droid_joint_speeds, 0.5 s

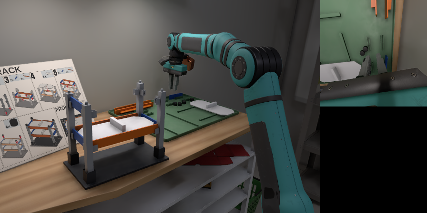R joints 47 24 69 1 84 60, 649 -611 89, 5 -1 -100, 95 -29 5, 18. Camera 220 653 446, 34 -88 -33, -93 -38 4

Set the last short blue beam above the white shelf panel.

[0.07, 0.22, -0.25, 0.00, 0.04, 0.15, 0.84]
